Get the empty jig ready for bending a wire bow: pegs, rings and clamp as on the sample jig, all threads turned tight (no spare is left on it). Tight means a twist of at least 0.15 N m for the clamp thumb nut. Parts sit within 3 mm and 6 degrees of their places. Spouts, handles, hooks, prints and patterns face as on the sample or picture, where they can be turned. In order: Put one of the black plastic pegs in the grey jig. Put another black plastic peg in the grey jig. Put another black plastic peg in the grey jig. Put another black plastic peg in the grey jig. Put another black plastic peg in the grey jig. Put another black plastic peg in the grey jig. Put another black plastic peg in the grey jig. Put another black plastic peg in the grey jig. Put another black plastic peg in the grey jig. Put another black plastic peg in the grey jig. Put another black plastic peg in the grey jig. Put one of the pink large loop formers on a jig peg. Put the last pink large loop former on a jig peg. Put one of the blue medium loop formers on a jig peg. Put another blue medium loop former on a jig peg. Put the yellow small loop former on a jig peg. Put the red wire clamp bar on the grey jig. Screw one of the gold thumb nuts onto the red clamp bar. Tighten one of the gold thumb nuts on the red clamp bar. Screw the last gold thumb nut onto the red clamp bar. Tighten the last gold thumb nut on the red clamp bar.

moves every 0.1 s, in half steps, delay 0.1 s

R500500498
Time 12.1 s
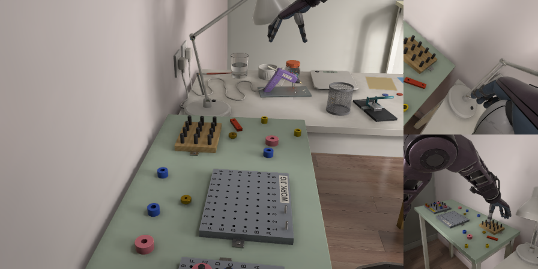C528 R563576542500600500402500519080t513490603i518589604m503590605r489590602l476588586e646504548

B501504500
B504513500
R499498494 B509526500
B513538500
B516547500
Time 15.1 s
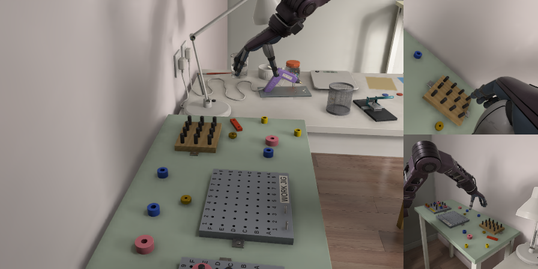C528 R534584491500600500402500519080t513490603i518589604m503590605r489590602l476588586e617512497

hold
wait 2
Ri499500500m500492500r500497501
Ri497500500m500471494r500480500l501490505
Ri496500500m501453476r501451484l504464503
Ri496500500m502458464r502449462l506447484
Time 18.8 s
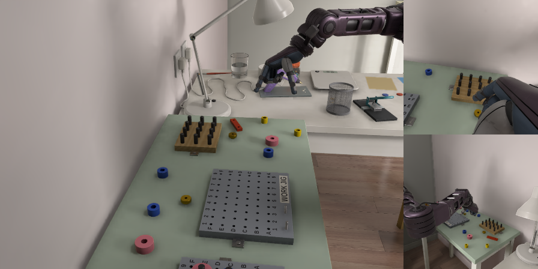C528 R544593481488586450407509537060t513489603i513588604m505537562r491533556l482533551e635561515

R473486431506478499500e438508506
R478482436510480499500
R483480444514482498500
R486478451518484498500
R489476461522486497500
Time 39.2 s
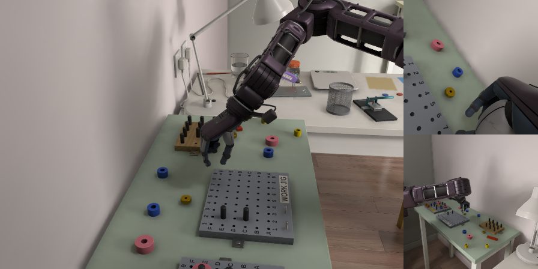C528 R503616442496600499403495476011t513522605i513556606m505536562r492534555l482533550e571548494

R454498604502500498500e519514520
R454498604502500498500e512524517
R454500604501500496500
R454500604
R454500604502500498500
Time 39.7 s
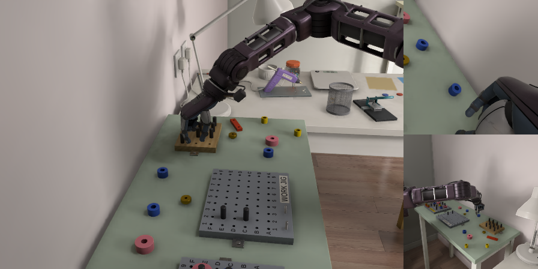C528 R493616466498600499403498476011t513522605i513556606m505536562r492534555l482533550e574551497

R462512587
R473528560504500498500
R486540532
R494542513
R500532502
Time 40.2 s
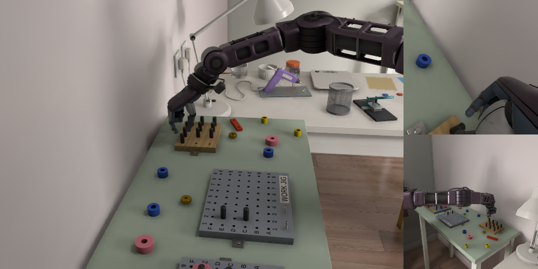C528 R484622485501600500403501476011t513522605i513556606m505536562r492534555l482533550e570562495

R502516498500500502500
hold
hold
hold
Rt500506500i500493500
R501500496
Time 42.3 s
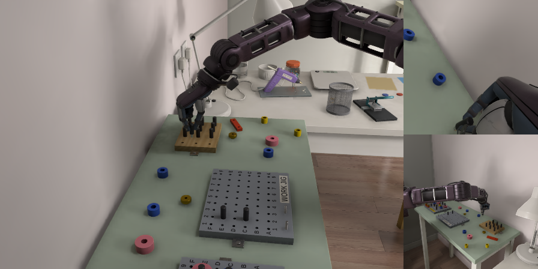C528 R494613469500600501403500476000t512529605i513547606m505537555r492534550l482533545e576548499

R562500398m500501498r500501498l500501499e502494500
R562500398
R562498398
R562500400
R562500400
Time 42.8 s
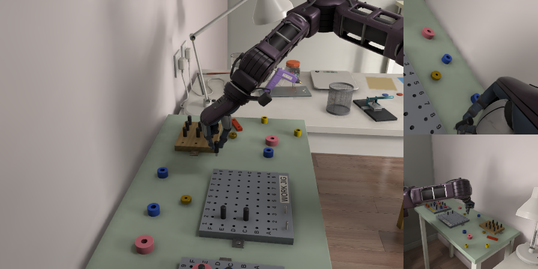C528 R509613444499600501403500476001t512529605i513547606m505538553r492535548l482534544e574547497

R560500400
R560498400e456496455
R560500400e451494446
R561504402e448494438
R552520415e450502434
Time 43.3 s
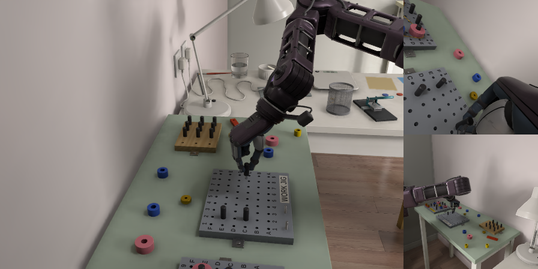C528 R524613419500600500403500476001t512529605i513547606m505538553r492535548l482534544e563547485

R542536432e454516439
R527546458t503513496r499501499l500501499
R512542480
R503528496
hold
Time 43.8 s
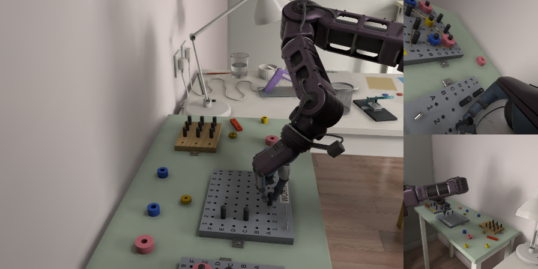C528 R532622407500600500403500476001t513529605i513547606m505538553r491535547l482535543e556552476

hold
hold
R500500498
R498500498
R498504498
R500506498
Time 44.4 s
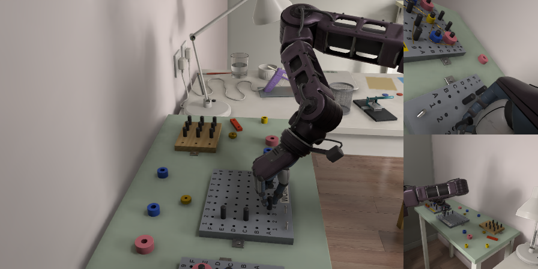C528 R531623408500600500403500476001t513529605i513547606m505538553r491535547l482535543e556553476

R502508498
R502510498
R502510498
R502510498
R502508498t501507498i501493498
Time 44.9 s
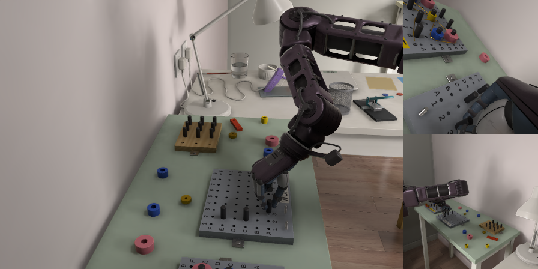C528 R532625408500600500403500476001t513529605i513547606m505538553r491535547l482535543e556555476

Rt500499500i500499500
Rt500498500i500502500
R500500498t500496500i499504500
Rt500494500i499508499m500500502r500500501l500500501
Rm500500503r501498503l501498502
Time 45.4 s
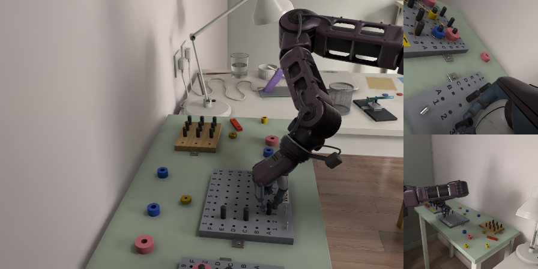C528 R531626408500600500403500476005t513526605i513550606m505538553r491535547l482535543e556556476

Rt500498500i500504500m500499504r500499505l500499504
Ri500501500m500499506r500499503l500499503
Rt500501500m500500504r500500502
Rt500501500m500501503r500500502l500500501
Rm500500502l501500501
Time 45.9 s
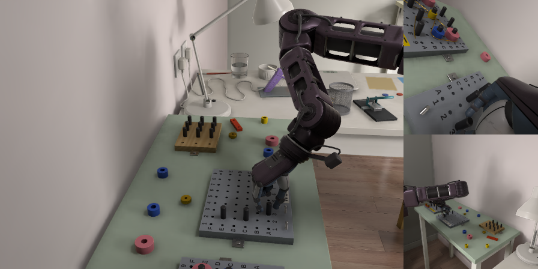C528 R531626408500600500403500476011t513523605i513556606m505537560r492534552l482533547e556556476

Rm500500503l501500501
Rm500500502r500500502l500500501
R502496498l500500501
R502482498r500500502l500500501
R500464500t500499500l500500501
R496454513r500500501l500500501e516458514
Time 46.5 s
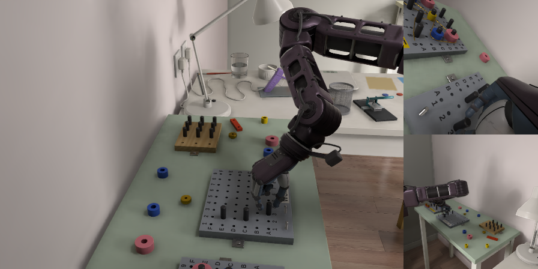C528 R531623408500600500403500476010t513523605i513556606m505537562r492534555l482533549e556553477

R492454531
R479468563l501500501
R471484590
R465496607
R465498607e569494568
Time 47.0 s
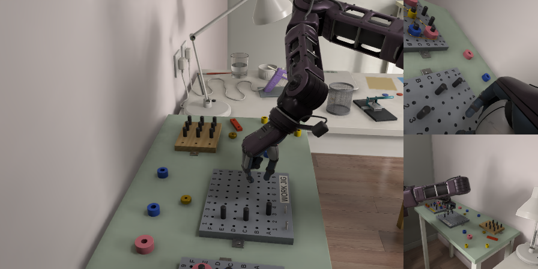C528 R526616425500600500403500476011t513522605i513556606m505537562r492534555l482533550e568548491

R465500609e568492558
R465500607
R465498609e560510545
R465498607e555516540
R465500609e548516532
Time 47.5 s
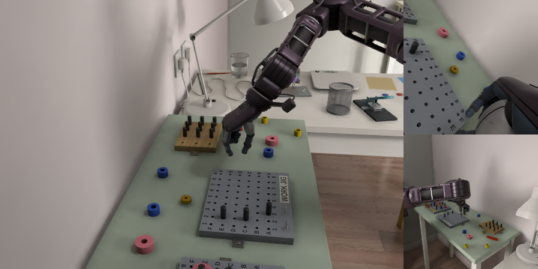C528 R517616452500600500403500476011t513522605i513556606m505537562r492534555l482533550e583548503

R465500609e542520527
R465498607e531522520
R465500607
R465500607
R468504603
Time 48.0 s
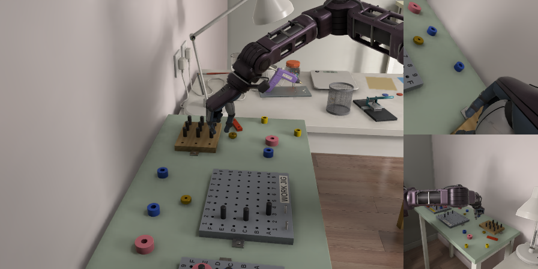C528 R508616480500600500403500477011t513522605i513556606m505537562r492534555l482533550e590553508

R477518575
R486536548
R492544519
R499540504
R500524498
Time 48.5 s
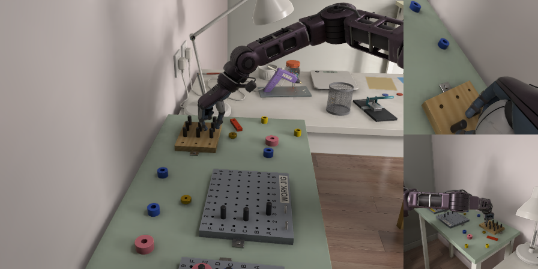C528 R504624492500600500403500476011t513522605i513556606m505537562r492534555l482533550e588559508

R502508498
hold
hold
R502500498t500506500i500494500
R502502498
Rt500506500i501494500
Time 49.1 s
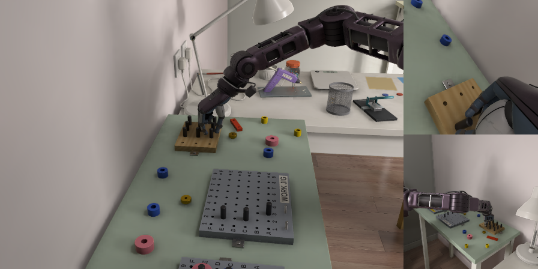C528 R504626492500600500403500476006t513526605i513552606m505537562r492534555l482533550e588559508

Rt500506500i501494500
Rt500505500i501494500
Rt500503499i500496499
Rt501507497i501492497m500500499r500500499l500500499
R502496498t501512495i502488495m500500497r500500497l500500498
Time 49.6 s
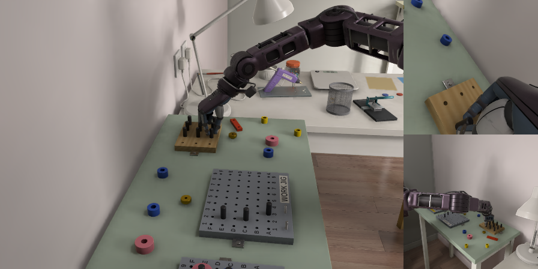C528 R504626492500600500403500476002t512528605i513548606m505537562r492534555l482533550e588559508

R502482498t501513495i502488495
R501462496t501514495i502487495m500500497l501500498e504482501
R500442482t502513496m500500497r500500498l501500498e504468500
R501434460r500500498
R501450425m500500497r500500498l500500498
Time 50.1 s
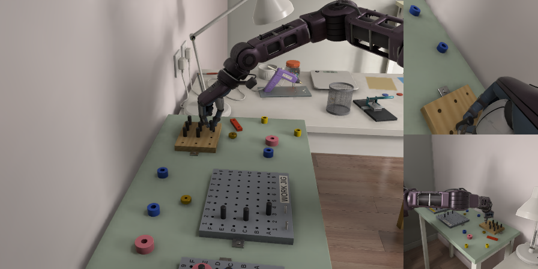C528 R504616489500600500403500476001t512529604i513548606m505537557r492534552l483533547e589554508

R502472397
R502492381m500500498r500500498l500500498
R503498375m500500498r500500498e456476469
R503500375
R503498375
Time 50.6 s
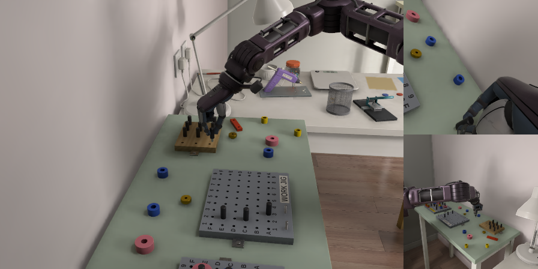C528 R504613460500600501403500476001t512529604i513548606m505537554r492534549l482533544e580548501

R503498377m500501498r500501499l500501499
R503500375e439490445
R501500377
R501502377
R503516389r499501499l500501499
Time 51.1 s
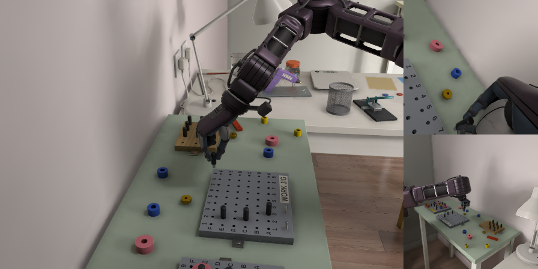C528 R504613430500600500403500476001t512529604i513548606m505538552r492534548l482534543e565547487

R503534409
R501544443e467530462
R501544476e481524478
R501530494e493514493
Re498508498
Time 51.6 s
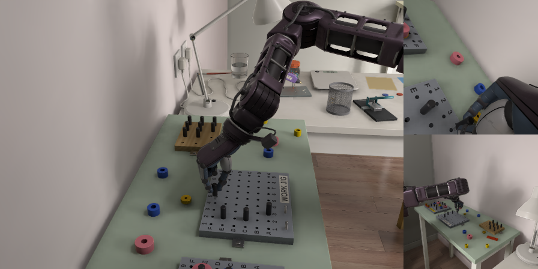C528 R504622417500600500403500476001t512529604i513548606m505538552r491535547l482535543e557552478

hold
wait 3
R501500496
R500502496
R500506496
R502508498
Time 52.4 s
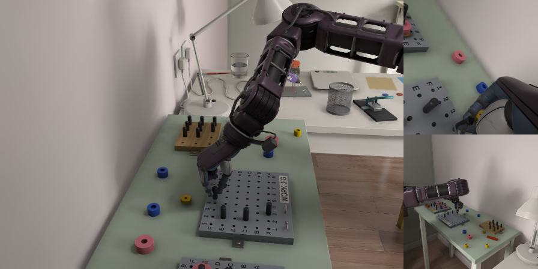C528 R504623417500600500403500476001t512529604i513548606m505538552r491535547l482535543e557553478

R502510498
R502510500
R500510498
R502508498t501507498i501494498
R502504498t499500500i500499500
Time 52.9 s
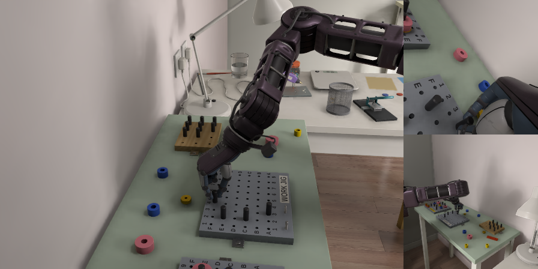C528 R504626417500600500403500476001t512529604i513548606m505538552r491535547l482535543e557555478

Rt500498500i500502500
Rt500496500i499504500
Rt501494499i500507499m500500502r500500501l500500501
Rt501495500m500499505r500498503l501497502
Rt501498500i500503500m500499504r500499505l501498504
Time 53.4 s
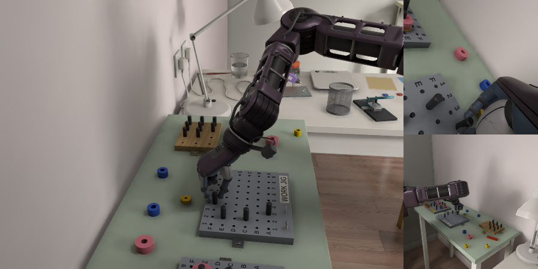C528 R504626417500600500403500476009t512524604i513553605m506538553r491535548l482535543e557555478

Rm500499506l500499503
R502500498t500501500m500500503r500500502l500500502
Rr500500502l500500503
Rm500500502
Rr500500502
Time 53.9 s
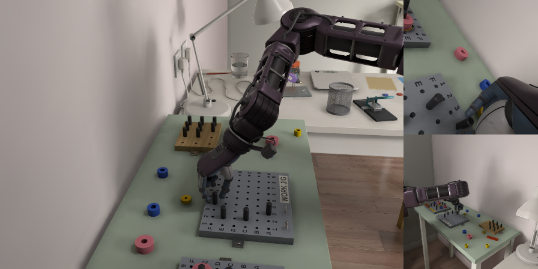C528 R504626417500600500403500476010t513524604i513555606m506537559r491534553l482533548e557555478

Rr500500502l500500502
R500496498m500500502
R500480498
R500464500t500499500i500501500
R501454512
R498454531
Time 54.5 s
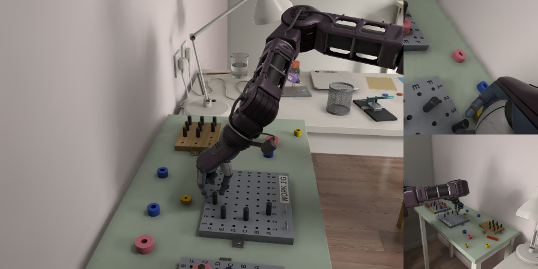C528 R504622418500600500403500476010t513523604i513556606m506537562r491534555l482533550e558552479

R494468563e533474540
R489484592e543486553
R487494610e549494558
R488498614e549500554
R486498613e548500549
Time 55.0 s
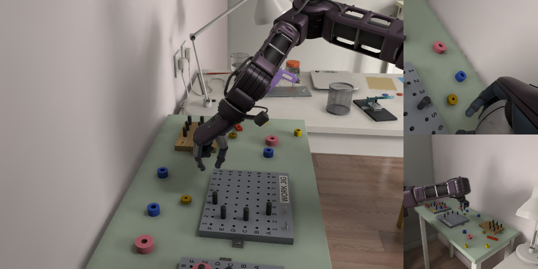C528 R502616435500600500403500476011t513523604i513556606m506537562r491534555l482533550e566548489

R486498613
R488498612
R488498612
R488500612
R486500613
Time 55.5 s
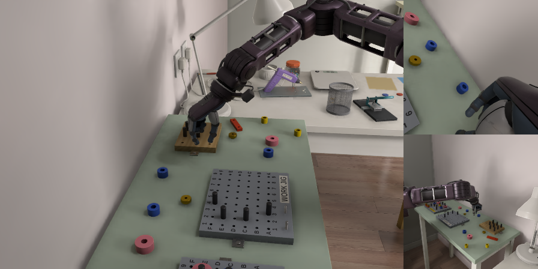C528 R498616467500600500403500476011t513523604i513556606m506537562r491534555l482533550e579551501

R485500611
R489504604e509526511
R492520580e500524504
R494534549
R498542520
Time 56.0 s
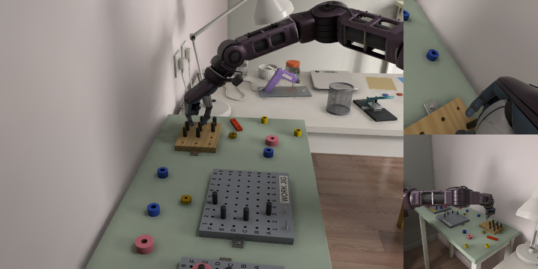C528 R495619491500600499403500476011t513523604i513556606m506537562r491534555l482533550e581558503

R500540504
R502526498
hold
hold
hold
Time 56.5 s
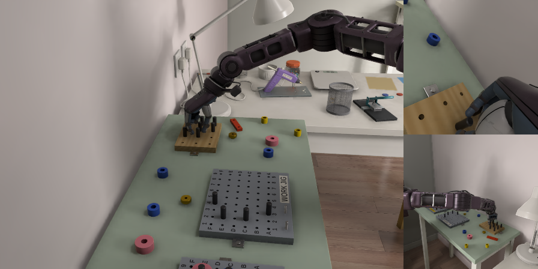C528 R495626493500600500403500476011t513523604i513556606m506537562r491534555l482533550e580561503

R502498498t500505500i500494500
R502500498
Rt500505500i500494500
Rt500504500i501494500
Rt500504500i501494500
Rt500501500i501497500
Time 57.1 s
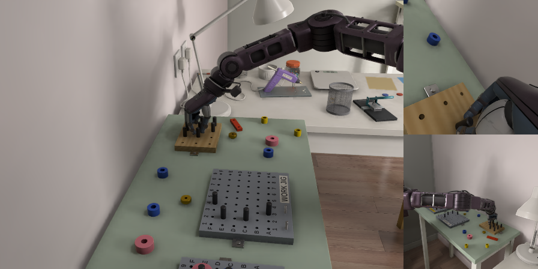C528 R495626493500600500403500476003t513528605i513549606m506537562r491534555l482533550e580561503

Rt500505498i501494497l501500499
R502496498t501509497i502490496m500500497r500500498l501500498
R502482498t501513496i502488495
R501464496r500500498l501500498
R508442483m500500497r500500498l501500498
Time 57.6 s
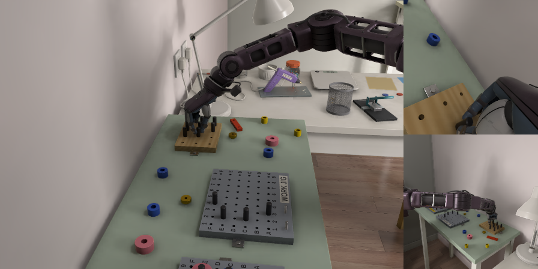C528 R495624493500600500403500476001t512529604i514547605m506537560r491534553l482533548e581560503

R516434464t502512496i501488496r500500498
R528448434m500500497r500500498l500500498
R539472407e514456502
R545490390t503512496i502488495m500500497r500500498l500500498
R546496386
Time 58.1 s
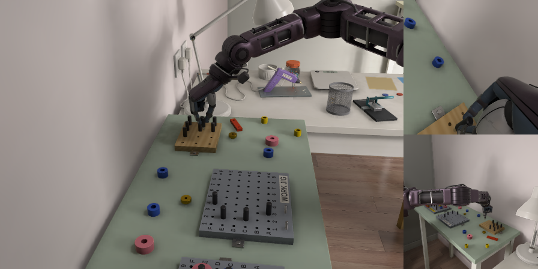C528 R501613479500600501403500476001t512529604i513548606m506537556r492534551l482533546e584550504

R546500386
R546500386m500500498r500501498l500501498
R548500383
R546500386e467492476
R546500386e458490467
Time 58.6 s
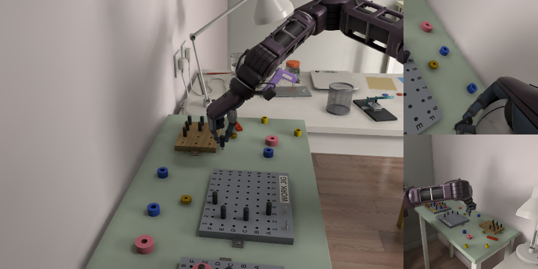C528 R512613451500600501403500476001t514529604i514547605m506537553r492534548l482534543e579547500

R546498386m500501500r500501499l500501500e450492458
R547500387e446496452
R545502388
R540518398
R534534417
